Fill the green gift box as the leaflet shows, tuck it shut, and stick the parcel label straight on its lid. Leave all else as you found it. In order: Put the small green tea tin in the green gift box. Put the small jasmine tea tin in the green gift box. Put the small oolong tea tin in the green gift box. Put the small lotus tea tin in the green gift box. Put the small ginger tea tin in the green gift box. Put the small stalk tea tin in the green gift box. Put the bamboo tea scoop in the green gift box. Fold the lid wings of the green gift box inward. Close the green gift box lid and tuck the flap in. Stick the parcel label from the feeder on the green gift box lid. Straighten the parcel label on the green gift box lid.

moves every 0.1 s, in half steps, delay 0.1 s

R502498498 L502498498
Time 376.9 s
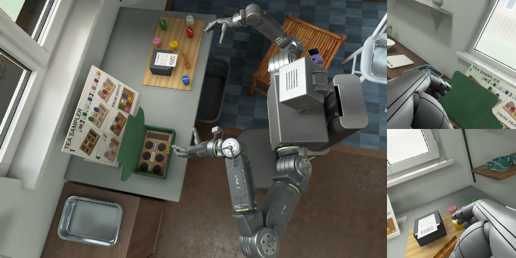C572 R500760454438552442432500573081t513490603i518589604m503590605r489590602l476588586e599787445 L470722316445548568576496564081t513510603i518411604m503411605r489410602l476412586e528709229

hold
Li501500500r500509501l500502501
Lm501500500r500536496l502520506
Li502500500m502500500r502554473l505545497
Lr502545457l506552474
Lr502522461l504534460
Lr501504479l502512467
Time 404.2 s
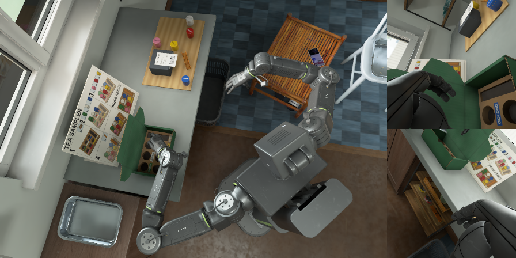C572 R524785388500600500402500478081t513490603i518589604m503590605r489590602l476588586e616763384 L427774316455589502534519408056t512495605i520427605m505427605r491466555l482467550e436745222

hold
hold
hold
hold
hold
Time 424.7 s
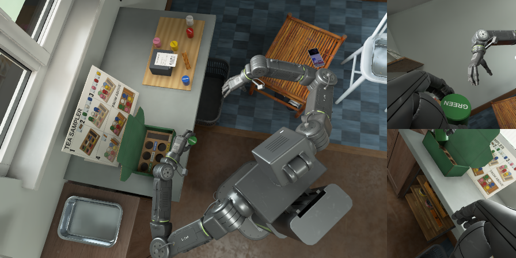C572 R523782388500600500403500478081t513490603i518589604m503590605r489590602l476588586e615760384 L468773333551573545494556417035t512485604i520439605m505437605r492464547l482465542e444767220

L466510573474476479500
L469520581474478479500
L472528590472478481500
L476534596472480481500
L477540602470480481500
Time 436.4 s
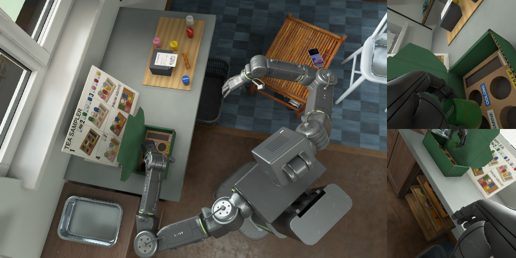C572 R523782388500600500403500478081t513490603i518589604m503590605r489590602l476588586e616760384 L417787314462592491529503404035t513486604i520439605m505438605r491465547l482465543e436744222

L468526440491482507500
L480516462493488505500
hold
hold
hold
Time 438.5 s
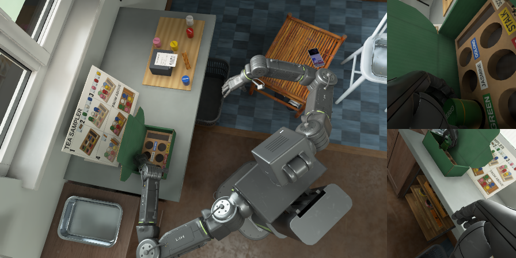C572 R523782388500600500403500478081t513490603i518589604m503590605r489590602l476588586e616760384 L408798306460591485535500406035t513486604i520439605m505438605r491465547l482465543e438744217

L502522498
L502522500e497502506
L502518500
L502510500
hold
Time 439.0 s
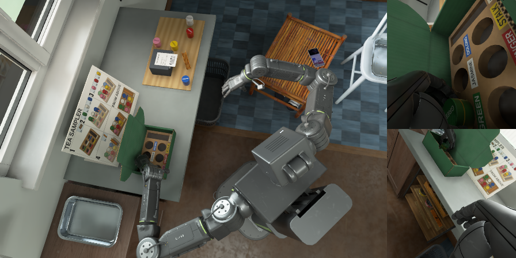C572 R523782388500600500403500478081t513490603i518589604m503590605r489590602l476588586e616760384 L408803306460591485535500406035t513486604i520439605m505438605r491465547l482465543e438745218

L502500498
L502500498500500498500t500482496m501510496r500499499
hold
hold
Lt501486498i499507499m500507498
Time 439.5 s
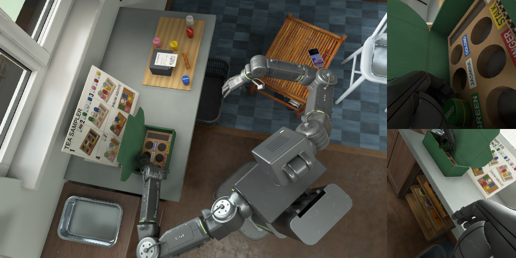C572 R523782388500600500403500478081t513490603i518589604m503590605r489590602l476588586e616760384 L408803306461591485535500406035t512486604i520439605m506438605r491464547l482465542e438745217

Lt501495500i500502500m499503500
Lt501500500i500499500m499500500
Lt500501500i500498500m500499500
Lt500501500i500497500m500498500
L500500500t500502500i500497500m500497500
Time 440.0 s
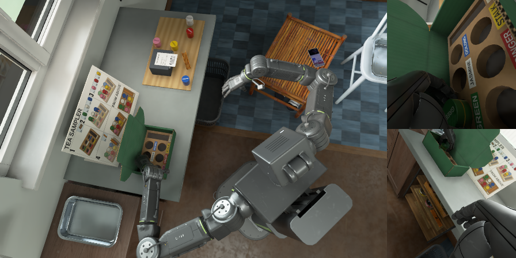C572 R523782388500600500403500478081t513490603i518589604m503590605r489590602l476588586e616760384 L408803306461591485535500406040t512489604i519438605m505436605r491464547l482465542e438745217

Lt500504500i500493500m500494500r500501501l500500501
Lt500503500i501492500m500495500r500501503l500501503
Lt500501500i501491500l501503504
Lt501499500i501493500r500501506l500501504
L502498498r500500504l500500502
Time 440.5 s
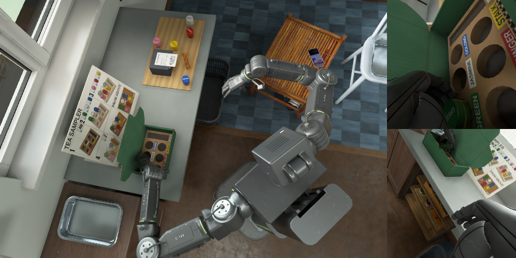C572 R523782388500600500403500478081t513490603i518589604m503590605r489590602l476588586e616760384 L408803306461591485535500406049t512491604i520429605m505431605r492466551l482467547e438745218

L502486498r500500502l500500501
L502472500i500502500r500500502l500500501
L508454503500502500500i500503500
L515444508500506500500i500503500l500500501
L534438522500514500500r500500501l501500501
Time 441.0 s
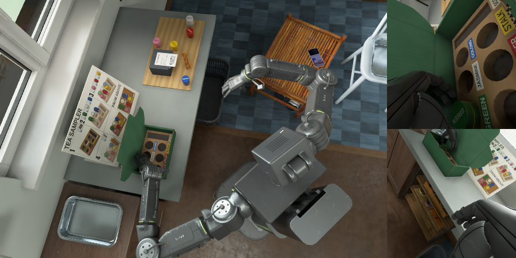C572 R523782388500600500403500478081t513490603i518589604m503590605r489590602l476588586e616760384 L409797307461591486533500406048t513491604i520430605m505431605r492466554l481467548e438743217

L551434535498520498500r500500501l501500501
L561434549498526496500i500501500l501500501
L560430557498530496500l500500501
L548424561500534496500
L530422559500534496500
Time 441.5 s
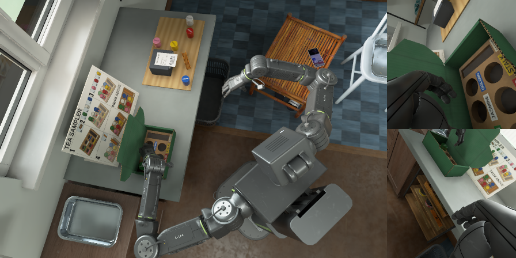C572 R523782388500600500403500478081t513490603i518589604m503590605r489590602l476588586e616760384 L420782318461592493514498401047t513491604i520431605m505431605r492466555l482467549e435743223

L516442540500524496500
hold
hold
hold
hold
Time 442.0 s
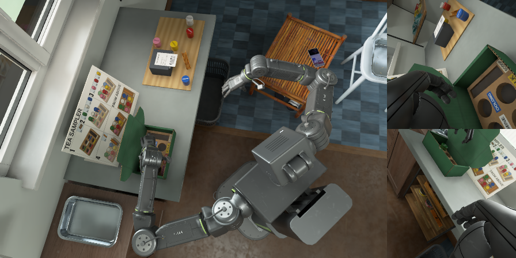C572 R523782388500600500403500478081t513490603i518589604m503590605r489590602l476588586e616760384 L422774323462592497504498400047t513491604i520431605m505431605r492466555l482467549e434742227

hold
hold
B502499497
B508495488
B517490476
B525485464
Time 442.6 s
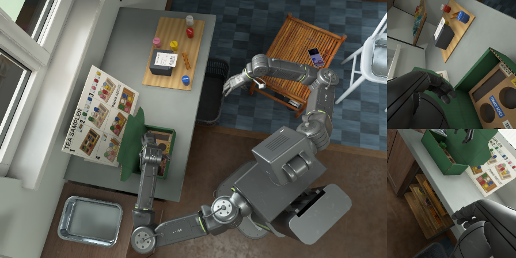C572 R528782394500600500402500482081t513490603i518589604m503590605r489590602l476588586e619760386 L424774334462592499499499400047t513491604i520431605m505431605r492466555l482467549e432742236

B533480452
B539475442
B544471434
L504496500 B547469428
B550467425
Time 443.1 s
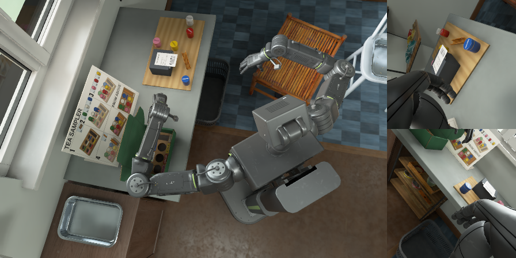C572 R557782426500600500400500506081t513490603i518589604m503590605r489590602l476588586e641760395 L441775392463592508475498403047t513491604i520431605m505431605r492466555l482467549e425742290

B551466424
B550467425
B548468427
B544471433
B539474441
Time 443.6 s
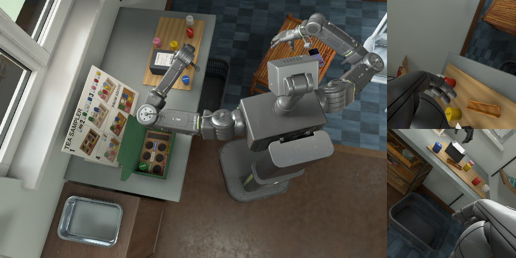C572 R598783451500600500405500533081t513490603i518589604m503590605r489590602l476588586e671759399 L477775450466592517450498413047t513491604i520431605m505431605r492466555l482467549e435742357

B533479450
B527484461
B518489474
B509494487
hold
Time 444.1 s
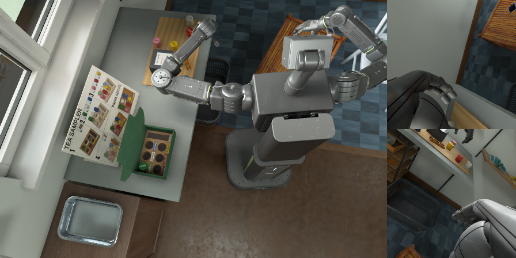C572 R616783458499600500409500542081t513490603i518589604m503590605r489590602l476588586e685759397 L496775470468592521441498419047t513491604i520431605m505431605r492466555l482467549e445742387

hold
hold
hold
hold
hold
